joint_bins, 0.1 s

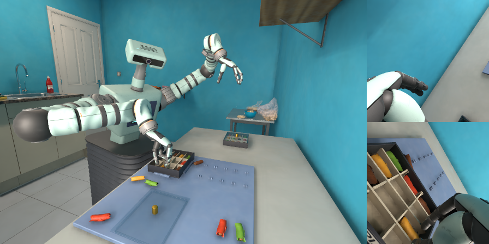R joints 71 83 -44 140 88 -100 89, 489 -229 43, 4 -19 -98, 97 24 0, 9, tips 13 24 105, 14 54 106, 6 37 57. L joints 138 70 -75 97 129 -112 94, 561 159 318, 0 0 -100, -100 0 0, 81, tips 13 10 103, 18 -89 104, 3 -90 105. Torso joints 102. Camera 868 -657 329, -55 80 -24, 82 57 2

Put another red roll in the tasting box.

130 130 129 128 131 127 130 37 128 128 128 128 127 128 128 128 128 128 128 128 128 128 128 128 255 128 128 128 128 128 128 128 128 128 128
